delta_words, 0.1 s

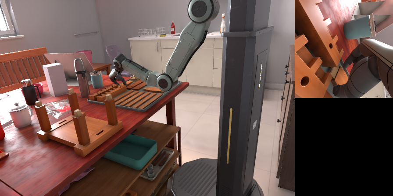R -234 432 1445, 30 82 49, -85 0 52, 34, tips 20 19 149, 20 92 150, 8 52 90, -13 48 80. Base. Camera 469, -3 36 93, 100 9 0

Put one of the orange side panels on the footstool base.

R down 10 tipaway 0 close 1t500500500m500500499r500500500 B500500500
